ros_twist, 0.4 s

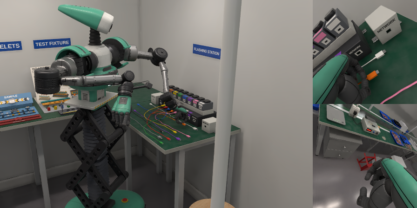R 377 -359 251, 0 0 -100, 26 -97 0, 8, tips 18 30 107, 18 64 108, 6 44 74, -10 40 66, -21 39 60. L 428 287 27, 1 0 -100, -58 -81 -1, 0, tips 18 -40 106, 19 -54 108, 6 -45 63, -10 -43 56, -22 -42 51. Base. Camera 935 -1410 763, -35 88 -32, 93 37 0

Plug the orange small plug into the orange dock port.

right_twist: {linear: {x: 0.000, y: 0.000, z: 0.000}, angular: {x: 0.00, y: 0.00, z: 0.00}}
right_gripper: {position: 0.008}
right_thumb: {thumb_x: 0.000, thumb_y: 0.000, thumb_z: 0.000}
right_index: {index_x: 0.000, index_y: 0.000, index_z: 0.000}
right_middle: {middle_x: 0.000, middle_y: 0.000, middle_z: 0.000}
right_ring: {ring_x: 0.000, ring_y: 0.000, ring_z: 0.000}
right_little: {little_x: 0.000, little_y: 0.000, little_z: 0.000}
left_twist: {linear: {x: -0.089, y: 0.087, z: 0.074}, angular: {x: -0.01, y: -0.03, z: 0.68}}
left_gripper: {position: 0.000}
left_thumb: {thumb_x: 0.000, thumb_y: 0.000, thumb_z: 0.000}
left_index: {index_x: 0.000, index_y: 0.000, index_z: 0.000}
left_middle: {middle_x: 0.000, middle_y: 0.000, middle_z: 0.000}
left_ring: {ring_x: 0.000, ring_y: 0.000, ring_z: 0.000}
left_little: {little_x: 0.000, little_y: 0.000, little_z: 0.000}
cmd_vel: {linear: {x: 0.000, y: 0.000}, angular: {z: 0.000}}
